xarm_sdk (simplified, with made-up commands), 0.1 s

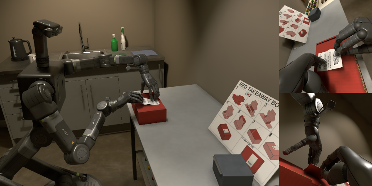R 530 -7 963, 94 7 -34, 35 -6 94, 0, tips 15 38 124, 21 51 125, 4 51 126, -13 47 122, -28 49 109. L 580 58 954, -5 9 -99, -46 88 10, 96, tips 15 12 123, 20 -102 125, 4 -105 126, -13 -106 121, -28 -104 102. Base. Camera 382 -1201 1530, 11 91 -40, 99 -13 -3
right.set_servo_cartesian([530.3, -7.5, 963.0, 110.2, -4.7, 92.4])
right.set_gripper_position(0)
right.move_thumb(15.4, 38.2, 124.0)
right.move_index(21.1, 51.2, 125.2)
right.move_middle(3.9, 50.9, 125.6)
right.move_ring(-12.9, 47.0, 121.6)
right.move_little(-27.6, 49.2, 109.4)
left.set_servo_cartesian([579.7, 58.4, 954.2, 174.1, 0.2, -152.2])
left.set_gripper_position(850)
left.move_thumb(14.8, 12.4, 122.9)
left.move_index(20.5, -101.9, 125.4)
left.move_middle(4.3, -104.8, 125.9)
left.move_ring(-12.9, -106.4, 121.5)
left.move_little(-28.3, -104.4, 102.2)
base.move(0.0, 0.0, 0.0)

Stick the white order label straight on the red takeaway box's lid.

right.set_servo_cartesian([529.7, -7.7, 965.4, 110.3, -4.7, 92.5])
right.set_gripper_position(2)
right.move_thumb(15.2, 38.6, 123.6)
right.move_index(21.1, 53.2, 125.2)
right.move_middle(3.9, 52.9, 125.6)
right.move_ring(-12.9, 49.0, 121.6)
right.move_little(-27.6, 51.2, 109.4)
left.set_servo_cartesian([578.8, 59.9, 945.3, 171.9, -0.3, -152.1])
left.move_thumb(14.7, 12.5, 123.3)
left.move_index(20.6, -106.5, 123.4)
left.move_middle(3.3, -109.8, 125.9)
left.move_ring(-12.8, -106.4, 121.5)
left.move_little(-28.6, -104.8, 102.2)
